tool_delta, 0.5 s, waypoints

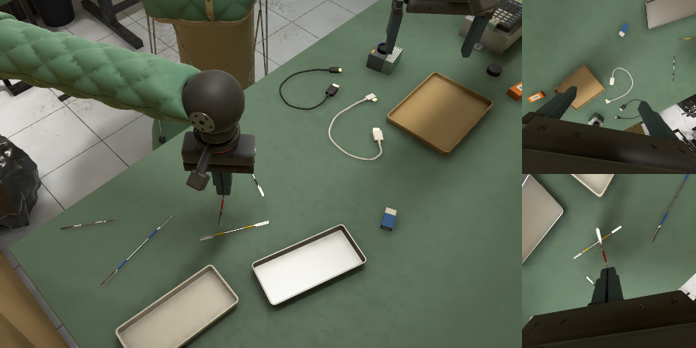R -66 669 466, 0 100 0, -100 0 6, 2. L 265 473 601, 0 100 0, -100 0 7, 110. Camera 743, 0 80 59, 100 0 0

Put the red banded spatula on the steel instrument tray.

R573395488500501566498 L500500501
